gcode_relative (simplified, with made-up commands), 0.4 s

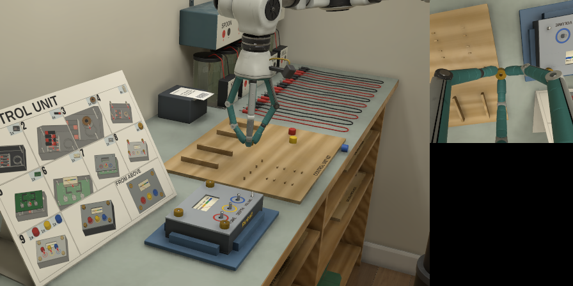R 462 27 133, 0 0 -100, 64 77 0, 12, tips 0 -13 198, 10 7 198, -10 6 198. Base. Camera 45 1179 616, 37 -85 -37, -91 -41 5

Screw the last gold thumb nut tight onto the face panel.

G91 G1 X-34.2 Y74.7 Z-30.8 A0.1 B0.1 C12.8 S0.0
